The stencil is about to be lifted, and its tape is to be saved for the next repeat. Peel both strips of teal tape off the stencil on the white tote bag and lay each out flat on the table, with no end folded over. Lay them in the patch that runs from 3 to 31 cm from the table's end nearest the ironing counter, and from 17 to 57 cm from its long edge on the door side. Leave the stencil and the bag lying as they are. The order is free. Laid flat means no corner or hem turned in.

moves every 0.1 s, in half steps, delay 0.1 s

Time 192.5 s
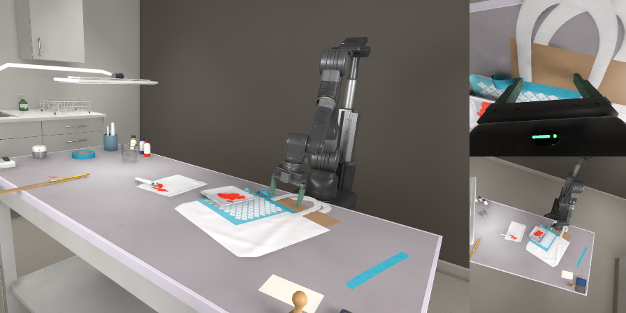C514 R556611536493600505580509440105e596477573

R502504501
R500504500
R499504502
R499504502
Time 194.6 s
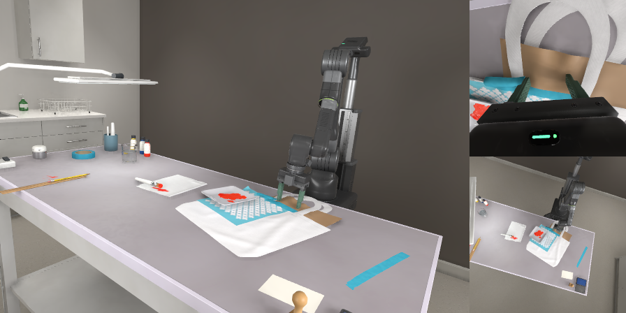C514 R560613533493600505580508440062e596478571

R510504495
hold
hold
R495504503
R488504505
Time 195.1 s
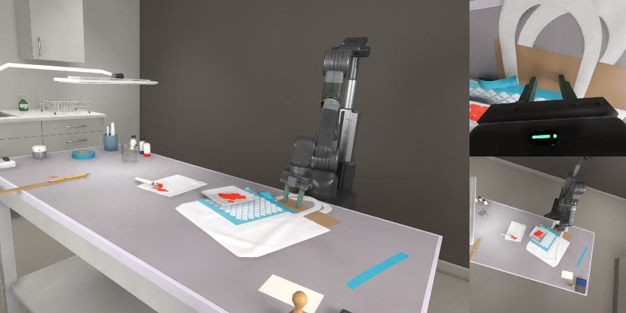C514 R562613532493600505580508440044e597478570

R477504508
R465504512
R457504516
R457504516
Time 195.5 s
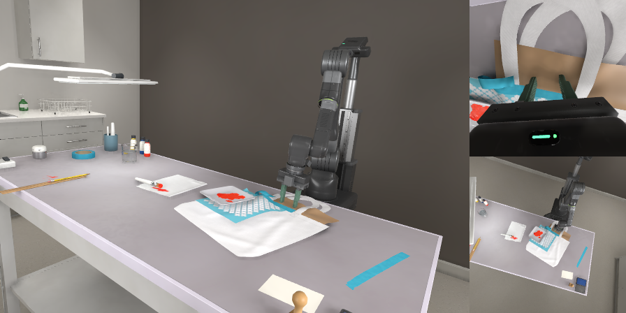C514 R557613534494600505580508440045e594479570

R459504517
R462504514
R476504509
hold
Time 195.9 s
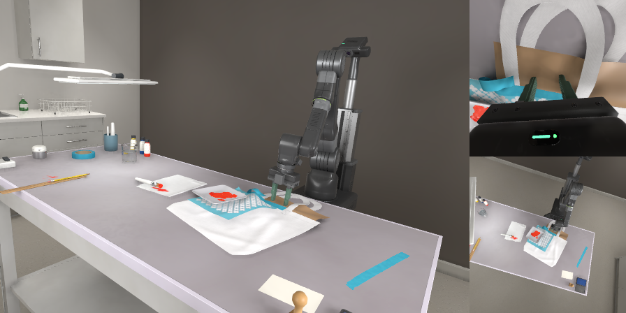C514 R549613536494600505580508440045e591479570

hold
hold
hold
R497488503501500502505
R495472503
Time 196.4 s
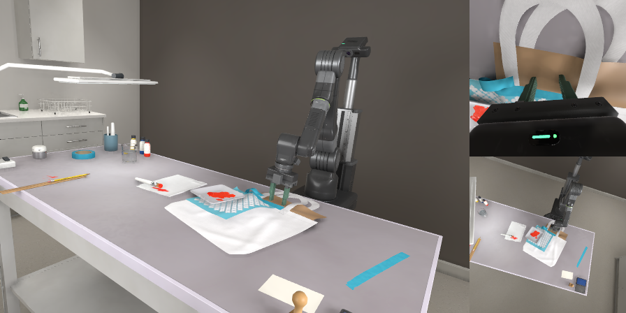C514 R549613537494600505580508440045e591479571

R491464503500502500500
R485466508499504498500
R474476515497504497500
R465486519497506497500
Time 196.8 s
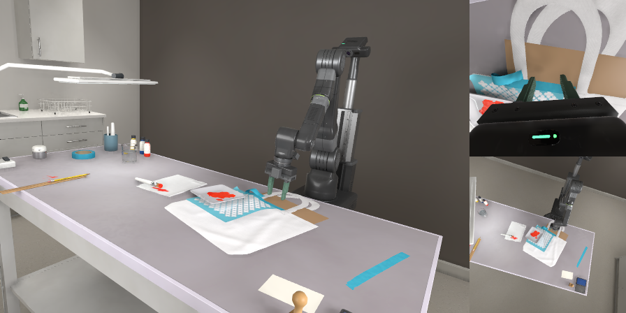C514 R546606538494600504579507439050e593477576

R462490522497506495500
R460492521495506494500
R463492520495506496500
R468494517497506497500
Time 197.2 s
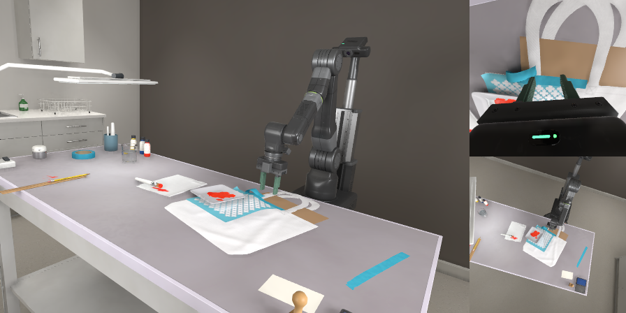C514 R539604542498600502577503436050e590477578

R483496509
R494498505
hold
hold
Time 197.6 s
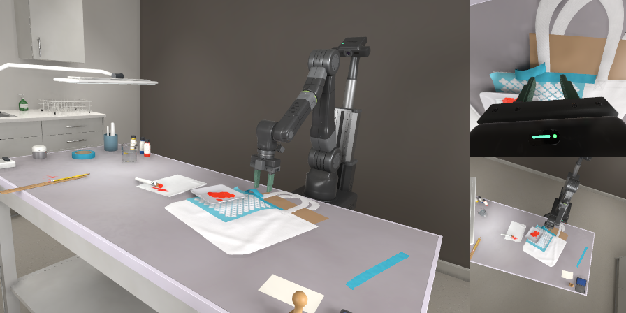C514 R534603544499600500575501434050e588477579

R503508509497494497460
R506516516494490492460
R505520518494490492460
R504520514495492494500
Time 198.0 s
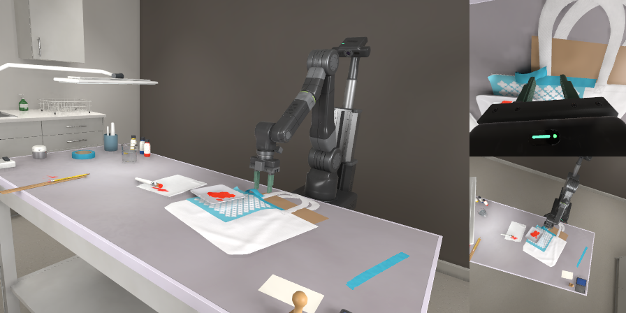C514 R535606547504600497578495438044e586478579

R503518509499494496460
R503514505501498498478
R502514501
R502514501
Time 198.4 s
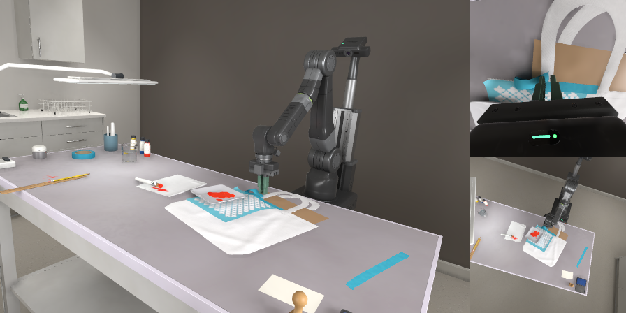C514 R535610548505600497580494440000e583479577

R500514500
R500512500
R502508501
hold
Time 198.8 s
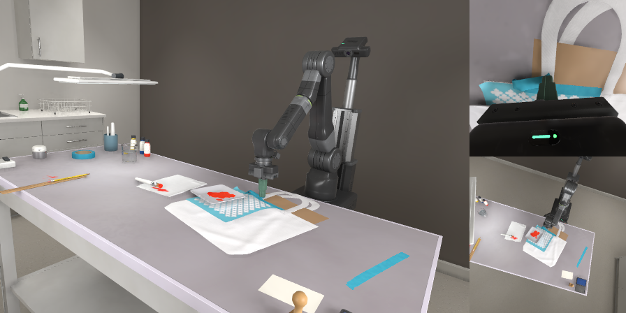C514 R535612548505600497580494440000e582480575

hold
hold
R499490502498498499500
R496480505
R494474505
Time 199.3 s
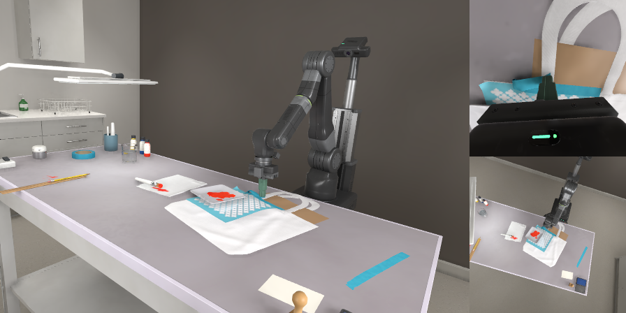C514 R535611548506600496580493441000e582479576

R493472504
R488472505498502499500
R487470509499504498500
R484470510499504498500
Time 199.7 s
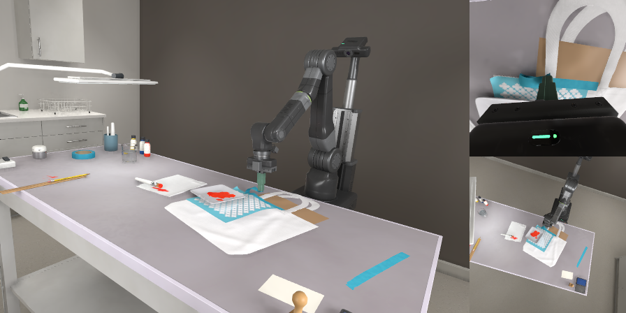C514 R533606549506600495580492440000e584478579

R483470509497506497500
R483474509497506497500
R481476509499506498500
R482478511499506498500
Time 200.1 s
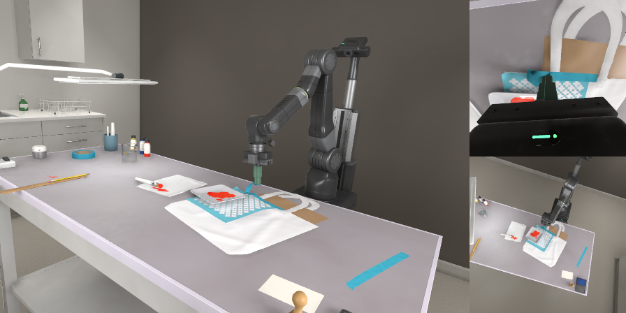C514 R529600551508599493577489437000e585477583

R482480511499508498500
R482484511499508498500
R483484509499508498500
R484482510498506499500
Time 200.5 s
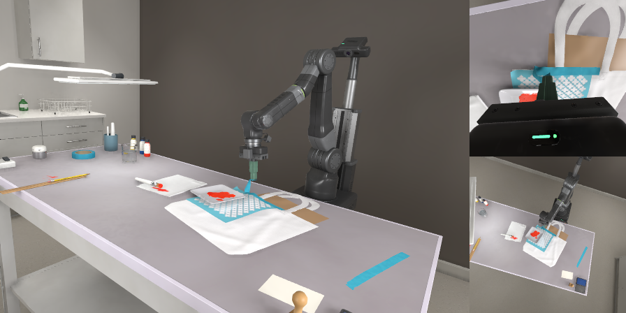C514 R524595554510599491572487432000e584477585

R484482510498506499500
R487484509500506500500
R489486507500504500500
R492486506500504500500
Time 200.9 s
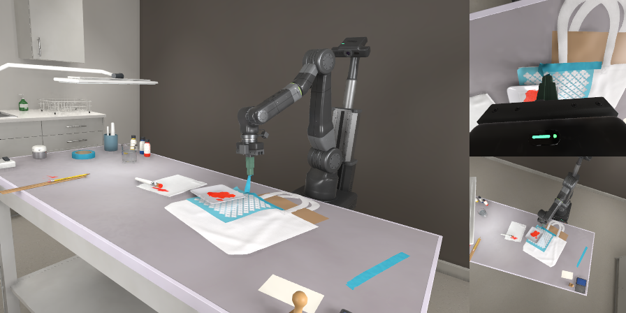C514 R521592556510599490570486430000e585476587

R494488506500504500500
R497492503
R499496502
hold
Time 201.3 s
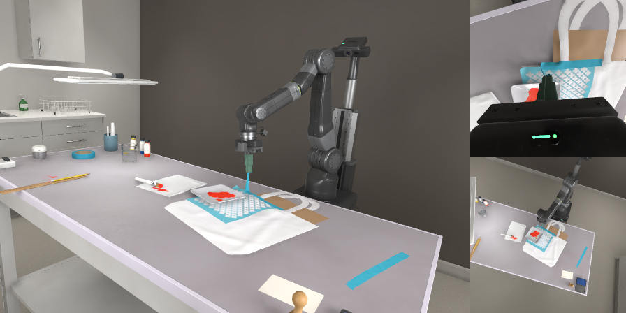C514 R520590556509599490568486428000e585476587

hold
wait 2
R506498495500500500522
R511498493
R511498491
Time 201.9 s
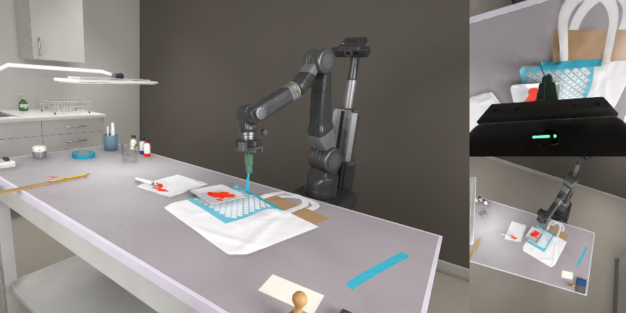C514 R521590556510599490569486429000e585476587

R511498493
hold
R502498499
hold
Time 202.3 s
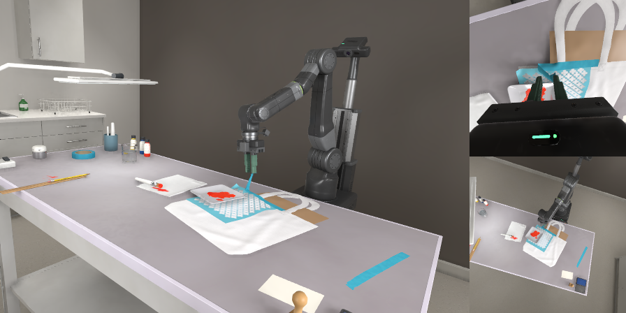C514 R522590554510599490568486428022e586476587

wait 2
R502500501501500502500
R502500501503500503500
R502500501505500504500
hold
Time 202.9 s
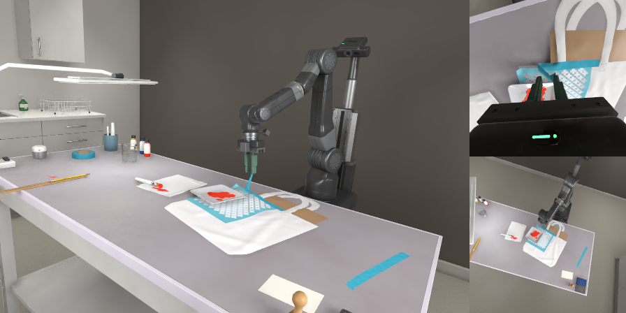C514 R522590554508599492569489428022e587476587

R502500501503500503500
R502500501503500505500
R502500501503500505500
R502500501503500503500
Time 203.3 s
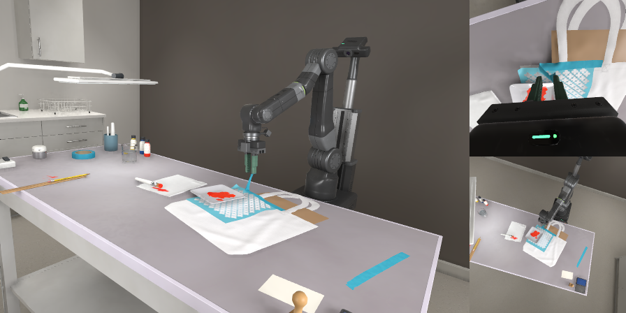C514 R522590554505600494569492428022e587476587

R500500500503500503500
R500500500503500503500
R502500501503500503500
R502500501503500503500
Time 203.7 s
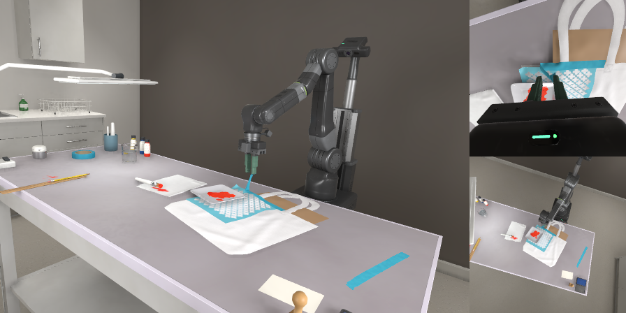C514 R522590554503600497569496428022e588476586

R502498501503500503500
R502500501503500503500
R502500501503500503500
R499500502503500503500
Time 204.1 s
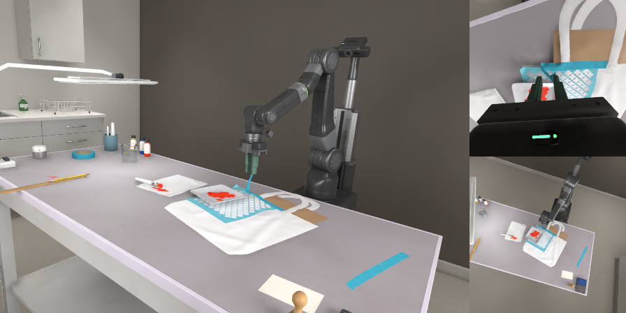C514 R522590554501600499569499428022e588476586

R499500502503500503500
R502500501503500503500
R502500501503500503500
R502500501503500503500
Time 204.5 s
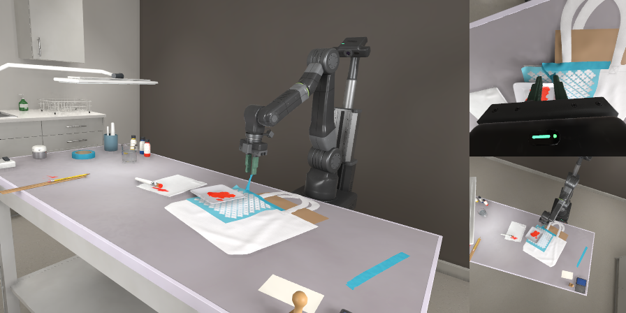C514 R522591555499600502569502428022e589476586

R502500501503500503500
R502500501503500503500
R500500500503500503500
R500500500503500503500
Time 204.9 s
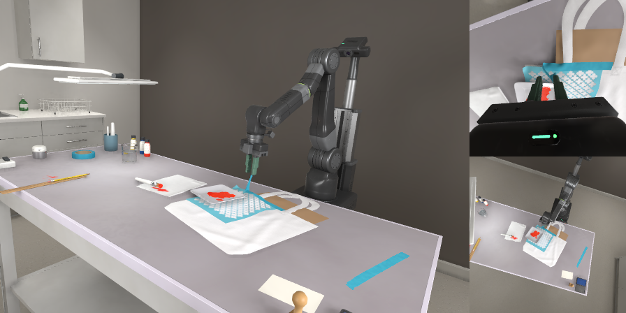C514 R522591555497600504569505428022e589476585

R502500501503500503500
R502500501503500505500
hold
R502500501501500502500
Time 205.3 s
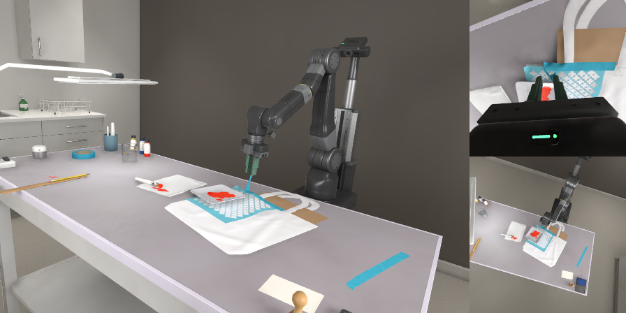C514 R522591554494600506569509428022e590476585

R499500502503500503500
R499498502503500503500
R502500501503500503500
R502500501503500503500
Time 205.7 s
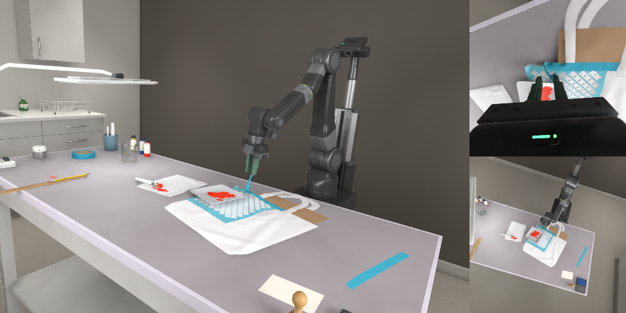C514 R522591555492599508569512428022e590476585

R502500501503500503500
R500500500503500503500
R500500500503500503500
R502500501503500503500
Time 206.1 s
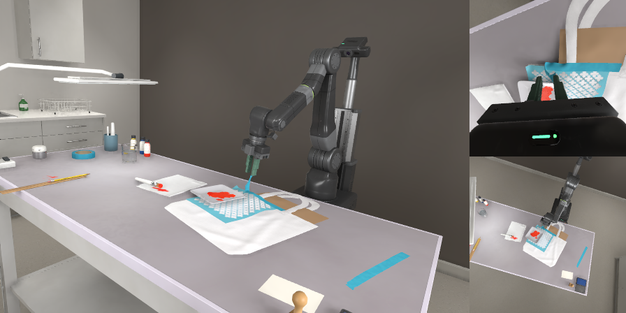C514 R522591554490599511568515429022e590476585

R502500501503500503500
R502498501503500503500
R501500502503500503500
R501500502503500503500
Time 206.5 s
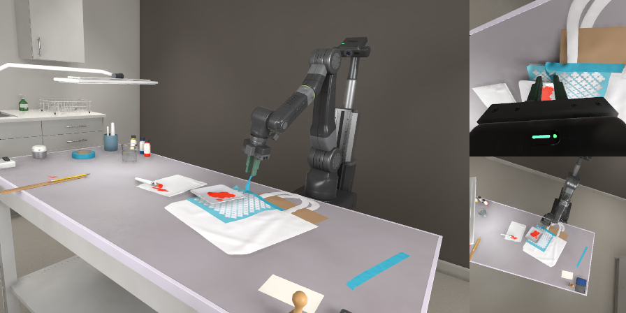C514 R522591555488598514568518429022e590476584

R500500500503500503500
R500500500503500505500
R502500501503500505500
R502498501503500503500
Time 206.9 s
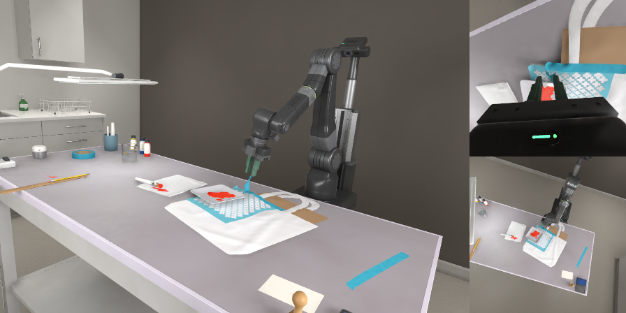C514 R522591555485598516567521429022e590476584

R500498500503500503500
R500500500503500503500
hold
R502500501503500503500
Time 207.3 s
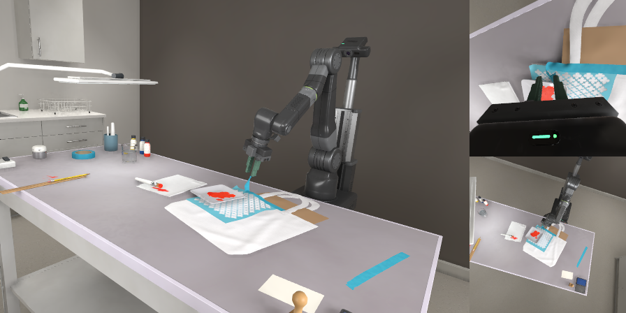C514 R522591555483597518567525430022e591476583

hold
R502500501503500503500
R499500502503502503500
R499500502503500503500
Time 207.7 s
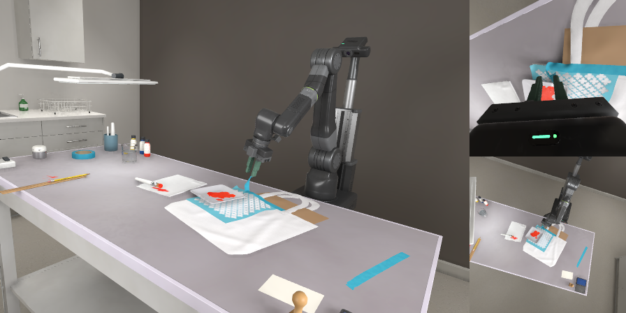C514 R522592555481596521566528430022e591476582

R500500500503500505500
R502498501503500505500
R502498501503500503500
R502500501503500503500
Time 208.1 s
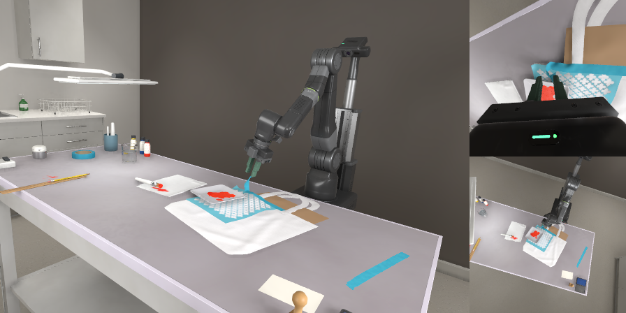C514 R522591555479595523565531431022e591476582

R500500500503500503500
R499500502503500503500
R501500502503500503500
R502500501503500503500
